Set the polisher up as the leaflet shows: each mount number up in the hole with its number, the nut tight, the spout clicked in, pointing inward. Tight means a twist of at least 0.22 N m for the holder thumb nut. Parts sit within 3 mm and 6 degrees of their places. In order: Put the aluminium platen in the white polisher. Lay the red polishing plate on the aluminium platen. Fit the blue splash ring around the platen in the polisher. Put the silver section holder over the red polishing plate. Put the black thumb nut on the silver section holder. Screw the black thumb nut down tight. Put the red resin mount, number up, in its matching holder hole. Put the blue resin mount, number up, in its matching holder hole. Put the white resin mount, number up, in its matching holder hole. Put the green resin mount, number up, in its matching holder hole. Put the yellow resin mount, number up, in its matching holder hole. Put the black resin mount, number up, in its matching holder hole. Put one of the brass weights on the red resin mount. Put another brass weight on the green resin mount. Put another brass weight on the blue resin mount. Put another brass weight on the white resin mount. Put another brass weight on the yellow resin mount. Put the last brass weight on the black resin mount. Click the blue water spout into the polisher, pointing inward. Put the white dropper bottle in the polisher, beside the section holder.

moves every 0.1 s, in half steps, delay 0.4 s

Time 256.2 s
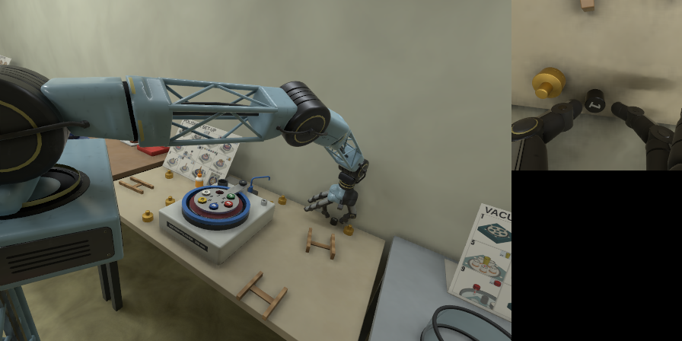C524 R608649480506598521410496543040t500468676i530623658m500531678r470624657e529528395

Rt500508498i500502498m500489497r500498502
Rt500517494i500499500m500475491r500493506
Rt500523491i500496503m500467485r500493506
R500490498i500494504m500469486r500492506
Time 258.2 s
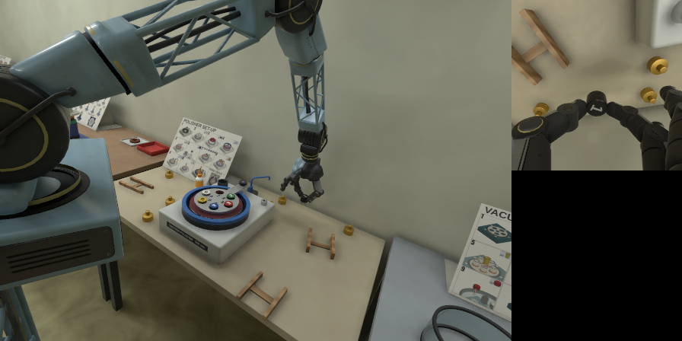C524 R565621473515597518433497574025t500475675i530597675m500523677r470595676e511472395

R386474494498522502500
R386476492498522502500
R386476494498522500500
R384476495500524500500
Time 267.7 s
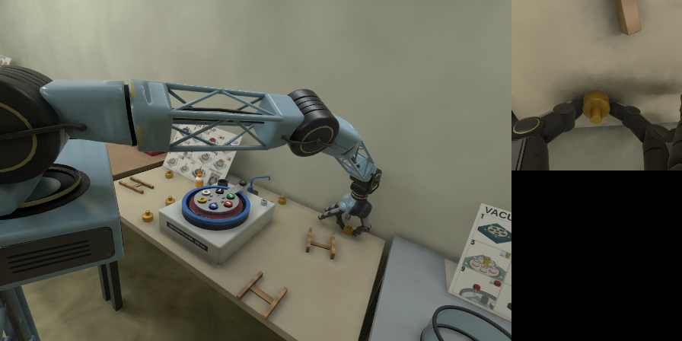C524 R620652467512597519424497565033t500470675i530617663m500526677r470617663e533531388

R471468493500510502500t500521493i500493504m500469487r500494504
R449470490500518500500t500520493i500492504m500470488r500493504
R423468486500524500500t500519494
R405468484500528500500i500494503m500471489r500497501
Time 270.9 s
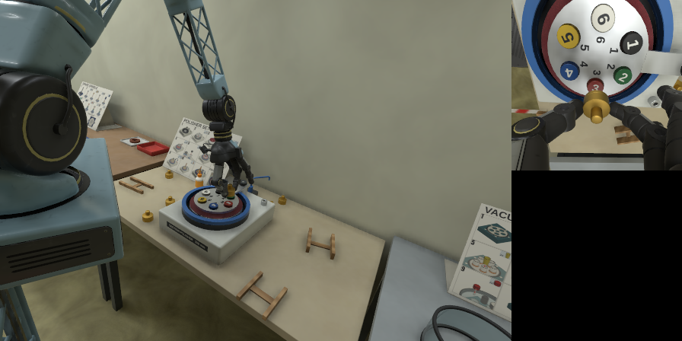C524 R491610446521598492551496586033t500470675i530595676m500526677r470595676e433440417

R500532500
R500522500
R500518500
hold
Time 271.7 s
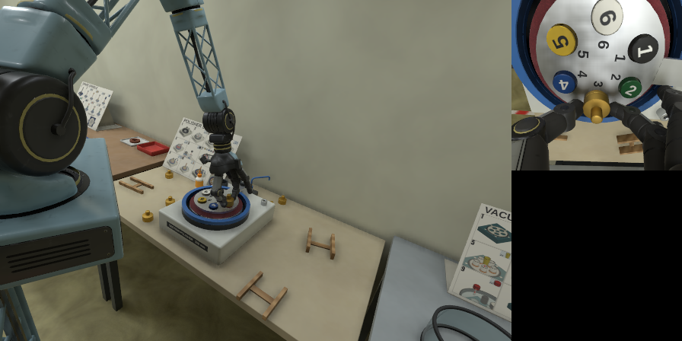C524 R491621446520598491551498586033t500470675i530595676m500526677r470595676e437448424

Rt500509498m500486496
Rt500499500m500499500
R500496498m500501500
hold
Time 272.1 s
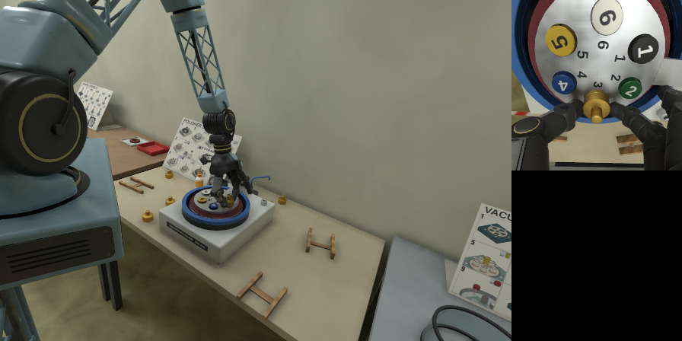C524 R491620446520598492551497586033t500470675i530595676m500526677r470595676e437447424

R500494500t500500499
R500496500t500499500m500500499
Rt500495500i500502499m500504500r500502499
Rt500494500i500515492m500507500r500515492
Ri500522487r500520488
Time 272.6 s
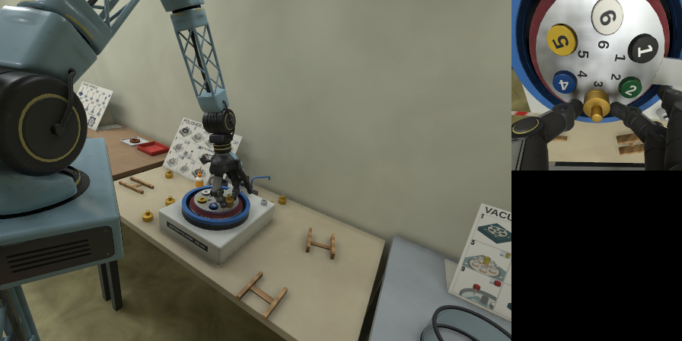C524 R491620445520598492551497586037t500468675i530595676m500529678r470595676e437447424

Rt500498500i500523485r500520487
Ri500515489m500501500r500515489
R498490500i500509492r500511491
R496472504i500505495r500507494
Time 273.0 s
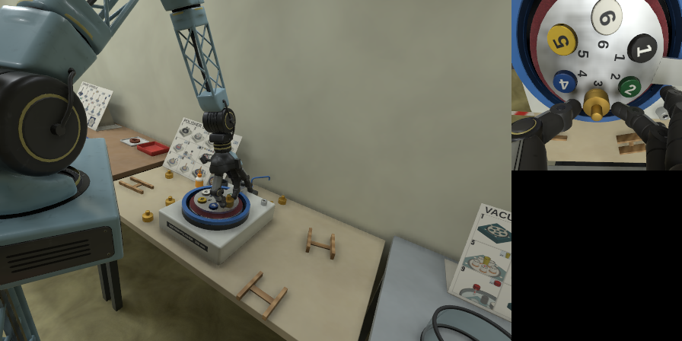C524 R491620445520598492551497586046t500464675i530602673m500533678r470603673e437447423

R493450507500506500500t500499500i500504497m500501500
R493436513502516502500r500502498
R505442525504524504500
R526464539503532506500
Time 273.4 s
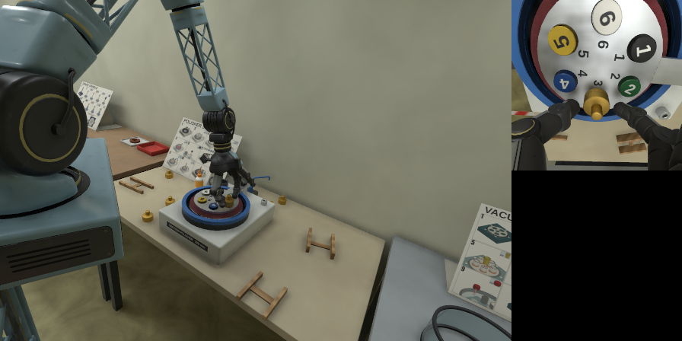C524 R490617446520598492551497586049t500463675i530622659m500535678r470622659e436445422

R548496554503536506500
R565522567505538507500
R575538571506536505500
R581542571508536505500
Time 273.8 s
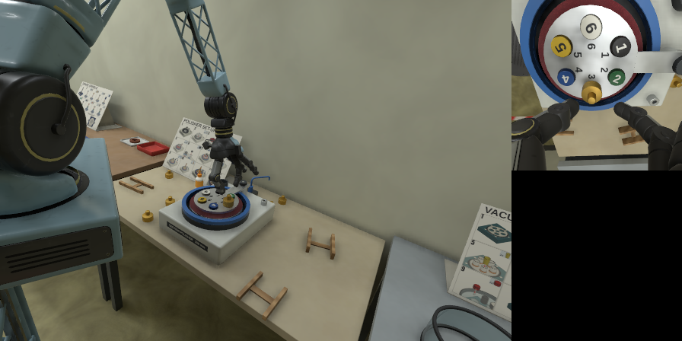C524 R491607450516598491563496577051t500462675i530625657m500536678r470624657e435440417

R580544573508536503500
R578544575510538503500
R576544575510536501500e548578541
R579542573510536501500e546580537
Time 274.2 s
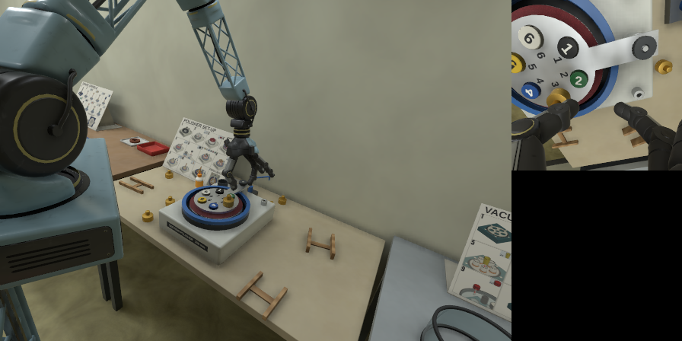C524 R503612462511599490579497561051t500462675i530625657m500536678r470624657e443448423

R579542573510536501500
R579544573510538501500
R573548568510536501500
R562552559510534499500
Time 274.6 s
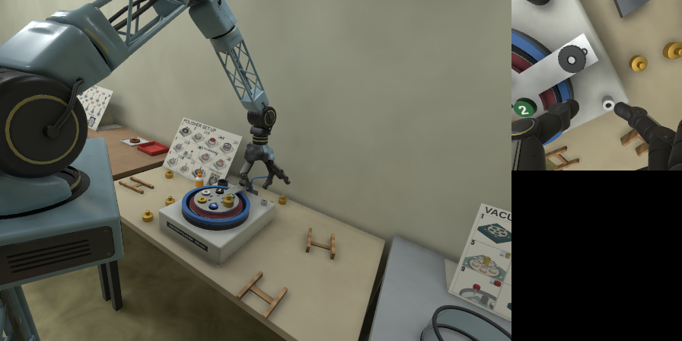C524 R519620477506600493592497538051t500462675i530625657m500536678r470624657e454463432

R546550543510530499500
R527546525508522497500
R513532509506514499500
R504516502
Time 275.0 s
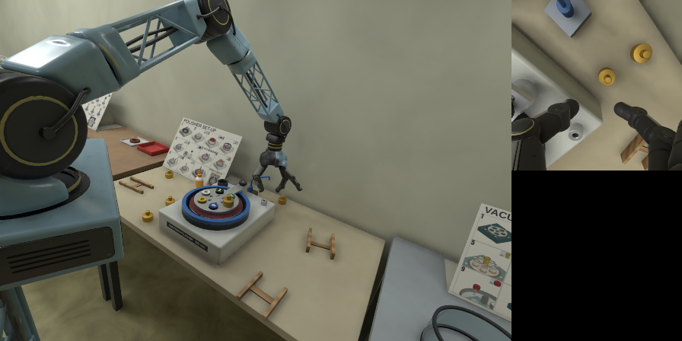C524 R535631493503600497599497510051t500462675i530625657m500536678r470624657e466485440

R502502500502502498500
hold
hold
R496522498
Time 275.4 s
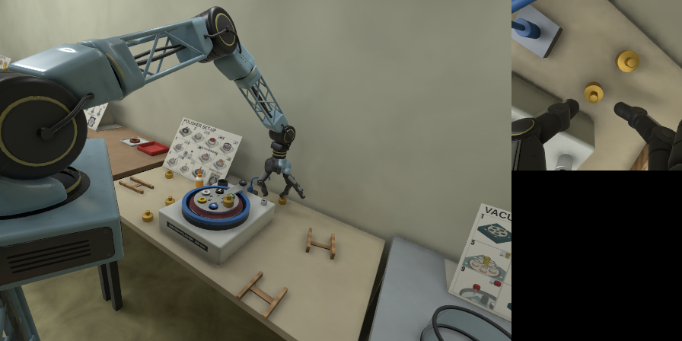C524 R539638497503600500600497498051t500462675i530625657m500536678r470624657e469493441

R494544495
R494560495
R496556500t500501500m500499500
R498546498t500504500m500495500
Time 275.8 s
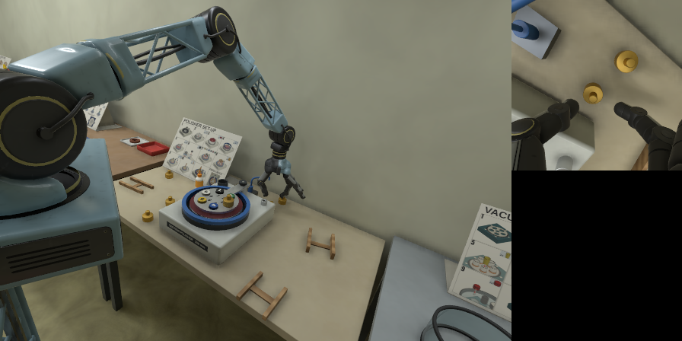C524 R539639497504600500600496498051t500462675i530625657m500536678r470624657e469493442

R500532498t500508500m500492500
R502514500t500500501m500499500
R500504500t500506499i500498501m500491498r500498502
Rt500500501i500500499m500499500r500501500
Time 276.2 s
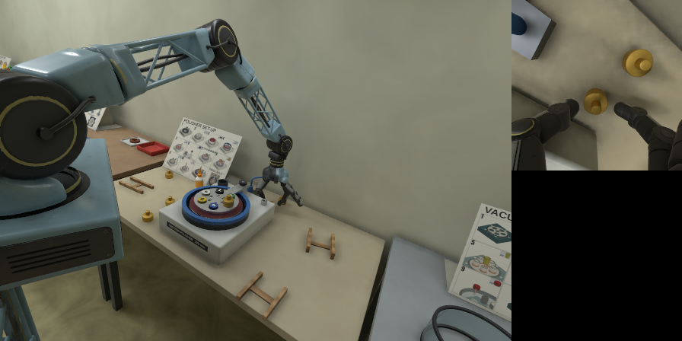C524 R537649496504600500600496498050t500462675i530625657m500536678r470624657e470499443

Rt500504500i500501499m500496501
Rt500500501m500501501
Rt500509498i500502498m500487497r500497503
Rt500517494i500497502m500475490r500494506
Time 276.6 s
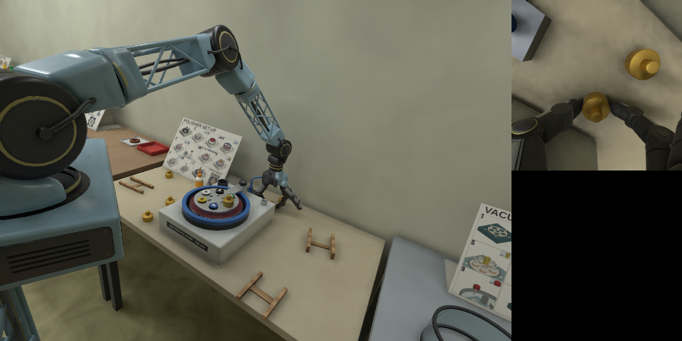C524 R538652496504600500600496498039t500467675i530622659m500529677r470624657e471502443

R500490500t500522492i500493506m500467486r500492507
R500468500t500520493i500493506m500471488r500492507
R498436498500494500500t500521493i500495504m500470488r500492506e485452492
R493408491500486500500t500520493i500495503r500492506
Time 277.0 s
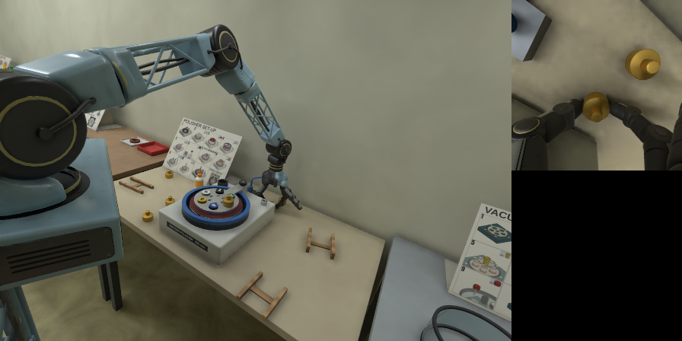C524 R538652496504600500600496498035t500469676i530621660m500527678r470624658e471502443

R478394481500478500500t500520494m500471489r500492505
R459396467500472500500t500519494i500497502r500492505
R441410453498468502500m500472489
R426426442498468502500t500518494m500472490r500493504
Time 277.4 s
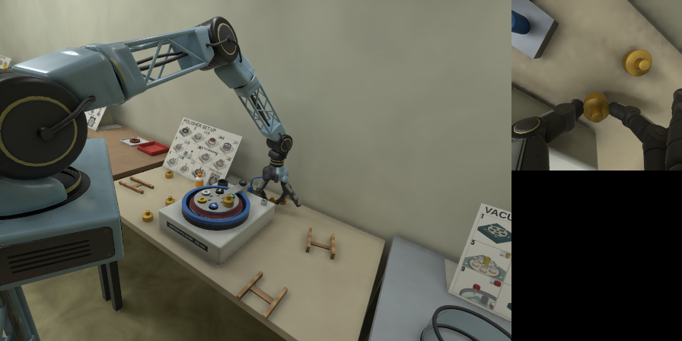C524 R537644496504600500600496501033t500470675i530612667m500526677r470614666e470498443

R417442435498470502500m500473490r500494503
R411454428498472502500t500517494m500474490r500495503
R410464426498474502500t500517495r500496502
R410468426498474502500t500516495m500475491r500496502
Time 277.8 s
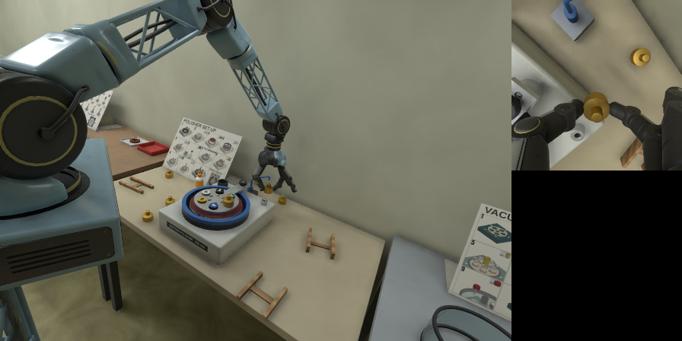C524 R529625489504600502598496521033t500470675i530605672m500526677r470606671e464476436

R409468428498474502500e458432457
R411468432498476502500e458436457
R424474441498480502500
R445482454498484502500r500498500
